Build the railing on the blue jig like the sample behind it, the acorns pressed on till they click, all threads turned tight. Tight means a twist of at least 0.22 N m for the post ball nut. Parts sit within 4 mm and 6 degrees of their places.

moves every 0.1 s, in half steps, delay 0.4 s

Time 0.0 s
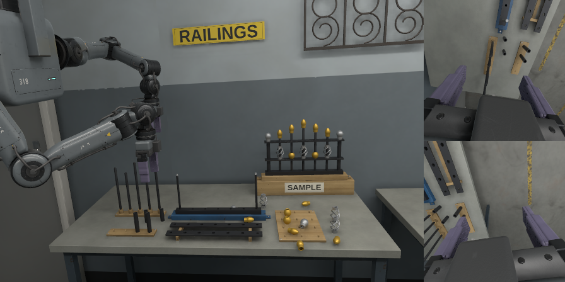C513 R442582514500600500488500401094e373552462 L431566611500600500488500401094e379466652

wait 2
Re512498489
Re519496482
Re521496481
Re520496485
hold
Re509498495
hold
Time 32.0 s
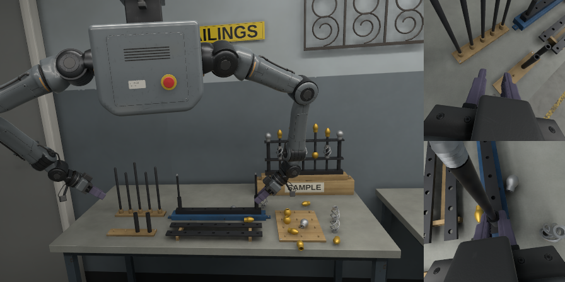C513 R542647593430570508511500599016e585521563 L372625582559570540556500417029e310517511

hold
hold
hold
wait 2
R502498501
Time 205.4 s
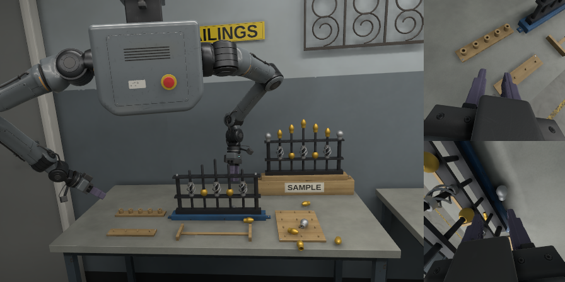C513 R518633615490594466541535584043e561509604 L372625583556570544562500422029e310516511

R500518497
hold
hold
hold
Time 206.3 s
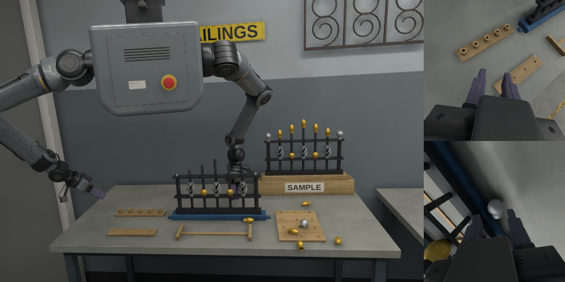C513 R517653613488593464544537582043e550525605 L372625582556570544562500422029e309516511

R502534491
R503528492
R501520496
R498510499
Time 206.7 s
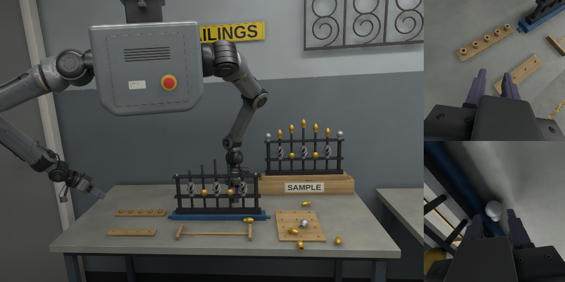C513 R518657612494592462545536582043e544529606 L372625582556570544562500422029e309516511

hold
R500500500
hold
hold
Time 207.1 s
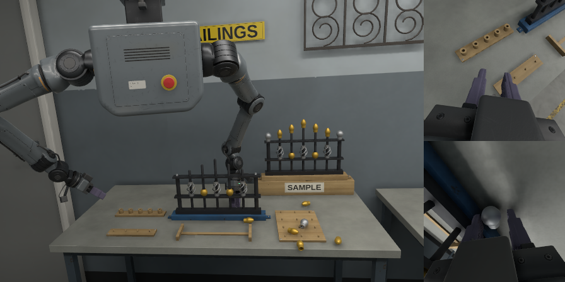C513 R518663610495592462545536582043e540534605 L372625582556570544562500422029e309516511

hold
hold
hold
hold
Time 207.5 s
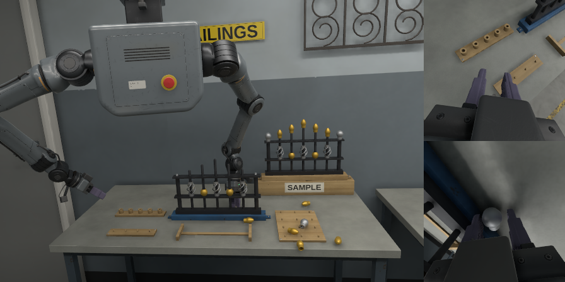C513 R518664610495592462545536582043e540534604 L372625582556570544562500422029e309516511

hold
R500500500500498500460
R500500500500498500460
R500500500500500500460
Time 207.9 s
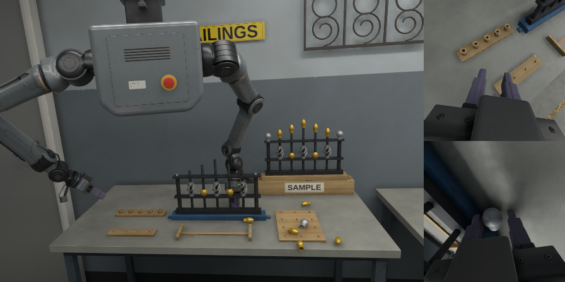C513 R518664610495592462545536582043e540534604 L372625582556570544562500422029e309516511

hold
hold
R500500500500500500467
hold
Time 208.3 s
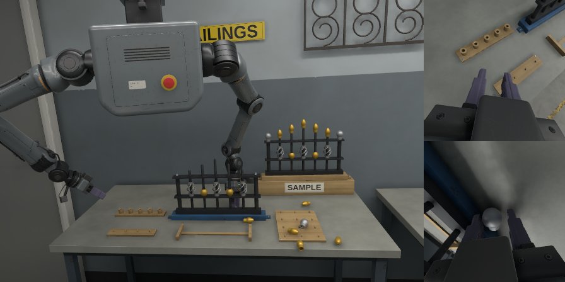C513 R518664610495592462545536582043e540534604 L372625582556570544562500422029e309516511

hold
R500494500
R500482500
R502458501
R502428501e547442512
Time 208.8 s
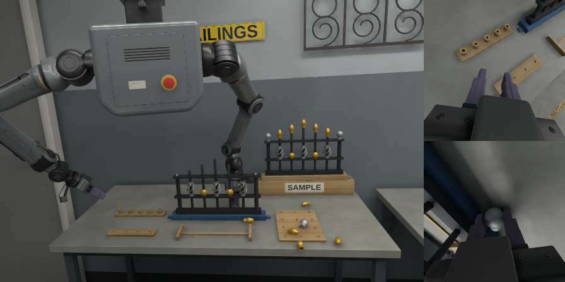C513 R518664610495592462545536582032e540534604 L372625582556570544562500422029e309516511

R500404503
R500384503500502503500
R499382502507506508500
R495392503518512516500
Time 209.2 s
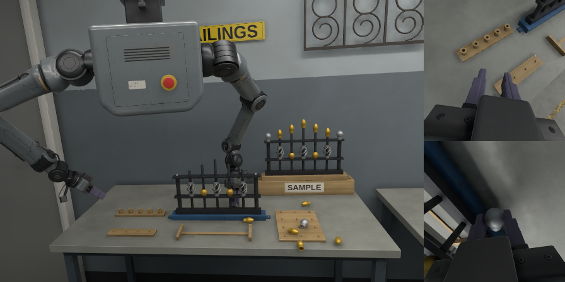C513 R518657610495593462545536582032e544530605 L372625582556570544562500422029e309516511

R488406506526518526500e603436428
R479414507530522529500e596442415
R468418508532524528500
R454424510533524526500
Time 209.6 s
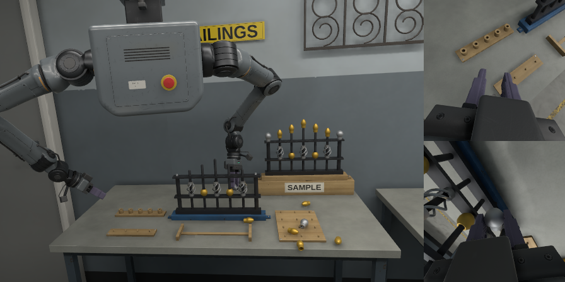C513 R518633611491594467546533582032e560514604 L372625583556570544562500422029e309516511

R440434514534526525500
R429450512535526523500
R419462512537526524500
R413476513538528523500
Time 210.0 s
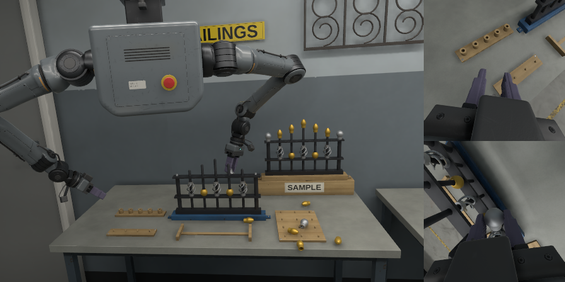C513 R512614613468595493554524581032e580502586 L372625582556570544562500422029e309516511

R413486513538528520500
R417490511536528519500
R421494509535526517500
R423496507533526516500e441612520
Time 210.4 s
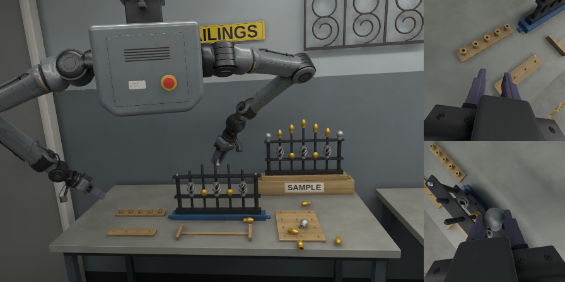C513 R498604615455587522565515575032e587501575 L372625582556570544562500422029e309516511

R421496506536528516500e426642497
R419496499537528514500e406662471
R421496491536530513500e385660455
R424498473527524508500e390634436
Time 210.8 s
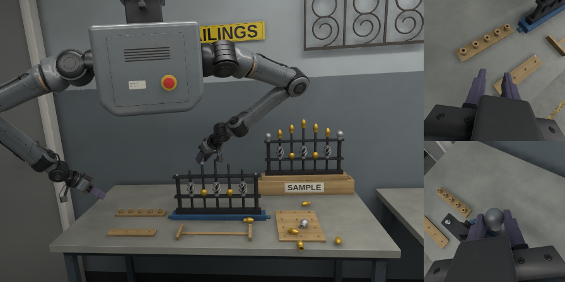C513 R479601618453567557579505561032e581514579 L372625582556570544562500422029e309516511

R428498456516514505500e412602415
R452502439e448570405
R476506430503502500500e477542407
R491512447e489522433
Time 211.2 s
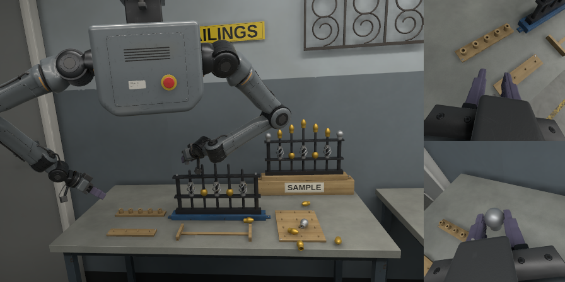C513 R462600618461545580590501543032e562545575 L372625582556570544562500422029e309516511

R496516473e494508462
R496512492e498504483
hold
hold
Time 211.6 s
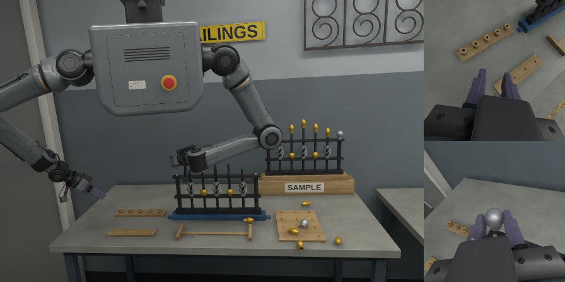C513 R453601605464541584592500539032e550561556 L372625582556570544562500422029e309516511

hold
R500500503502500497500
R500500503503500492500e494504485
R498500503502500491500e493506477
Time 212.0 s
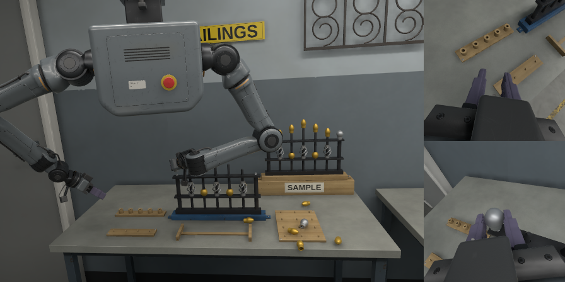C513 R453603603464541584592500539032e549562550 L372625582556570544562500422029e309516511

R497502500502500494500
R500500500502500497500
hold
hold
hold
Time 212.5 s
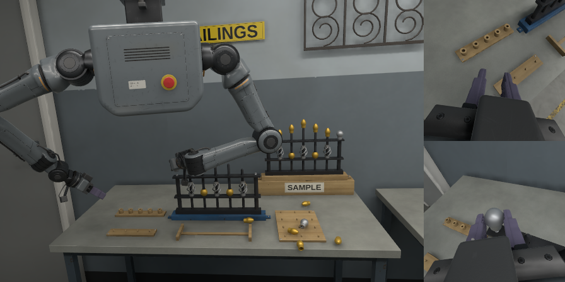C513 R453603603466541584592495539032e548563548 L372625582556570544562500422029e309516511

R499508502
R500516503
R500516500
R500512500
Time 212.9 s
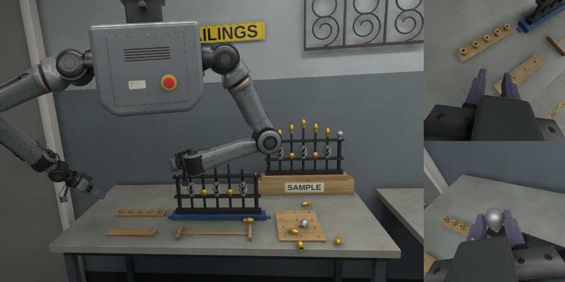C513 R453603603467541585592494539032e548563547 L372625582556570544562500422029e309516511

R500508500
R500506500
R500506500
R500504500
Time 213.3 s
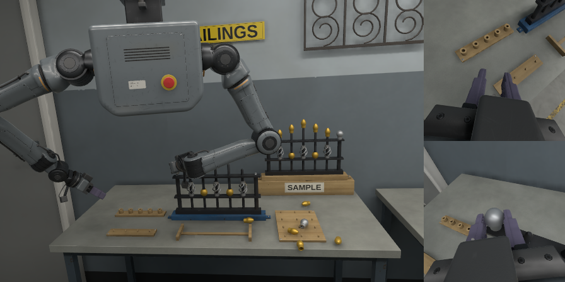C513 R453606604467541585592494539032e548564547 L372625582556570544562500422029e309516511

R500504500498500499500
hold
hold
R500500500500500500500
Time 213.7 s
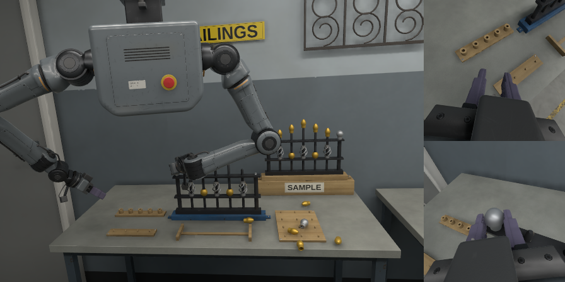C513 R453607604467541585592494539032e547564547 L372625582556570544562500422029e309516511

hold
hold
hold
R500500500500500500515
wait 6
R504494488498500499500e505498484
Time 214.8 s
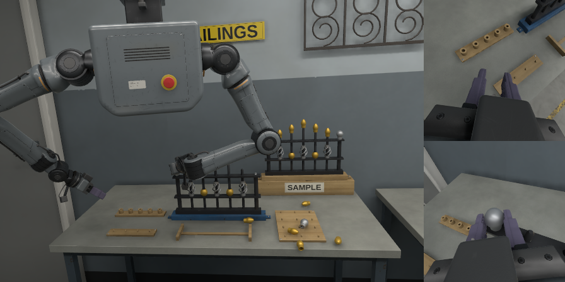C513 R453607604467541585592494539039e547564547 L372625582556570544562500422029e309516511

R511486476e513496464
R529478464e529486457
R546472458497500500500e547474450
R575478460488502506500e576452466
R601490466477504510500
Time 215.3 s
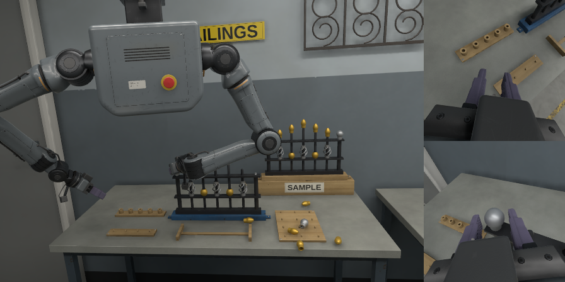C513 R453607603467541585592493539047e548564546 L372625583556570544562500422029e309516511

R614500476467506512500
R614506478459508516500
R611506479455510515500
R611506479456510514500
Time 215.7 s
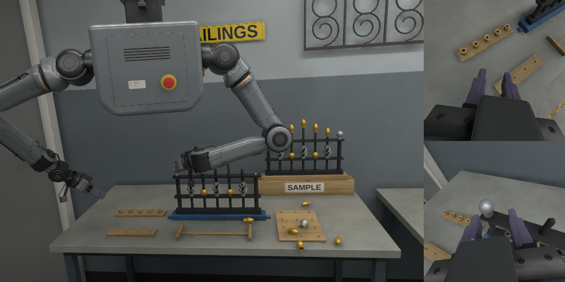C513 R463602594467545583592497539047e558558537 L372625582556570544562500422029e310516511

R613506477456512514500
R614506476454514512500
R614506478454514510500
R613506477454514510500
